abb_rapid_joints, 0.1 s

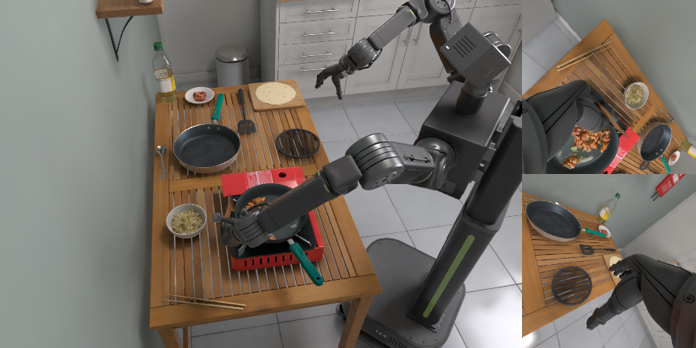R joints 139 18 -119 110 -87 69 -83, 486 -25 301, 0 0 -100, 98 -18 0, 81, tips 13 -10 103, 18 89 104, 3 90 105, -11 90 102, -24 88 86. L joints -15 132 -45 80 27 48 -127, 453 594 246, 77 -57 -27, 1 -42 91, 0, tips 0 -40 100, 16 -31 100, 4 -51 107, -10 -36 99, -24 -40 92. Torso joints 628. Camera -32 1091 1108, 42 -57 -71, -81 -58 -1
T_ROB_R: MoveAbsJ [138.6,18.1,-118.7,110.1,-87.4,69.0,-83.4], vmax, fine, tool0;
T_ROB_R: g_MoveTo 80.6;
T_ROB_R: Set_thumb [12.5,-10.4,103.3];
T_ROB_R: Set_index [17.7,89.0,104.3];
T_ROB_R: Set_middle [3.3,89.6,105.3];
T_ROB_R: Set_ring [-10.5,89.9,102.2];
T_ROB_R: Set_little [-23.7,87.8,85.8];
T_ROB_L: MoveAbsJ [-15.0,131.7,-44.6,80.1,27.3,48.2,-127.1], vmax, fine, tool0;
T_ROB_L: g_MoveTo 0.0;
T_ROB_L: Set_thumb [0.4,-39.8,99.8];
T_ROB_L: Set_index [16.4,-31.2,100.2];
T_ROB_L: Set_middle [4.2,-50.6,106.9];
T_ROB_L: Set_ring [-10.1,-36.2,99.4];
T_ROB_L: Set_little [-23.6,-40.3,91.9];
Set_torso [627.5];

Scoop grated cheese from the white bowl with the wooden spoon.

T_ROB_R: MoveAbsJ [138.6,18.1,-118.7,110.2,-87.4,68.9,-83.3], vmax, fine, tool0;
T_ROB_L: MoveAbsJ [-6.9,138.4,-46.9,93.1,27.4,33.8,-135.2], vmax, fine, tool0;
T_ROB_L: Set_thumb [25.1,-72.1,75.4];
T_ROB_L: Set_index [16.4,-26.9,98.2];
T_ROB_L: Set_middle [5.2,-24.6,89.4];
T_ROB_L: Set_ring [-9.3,-34.9,99.1];
T_ROB_L: Set_little [-23.3,-40.9,91.8];
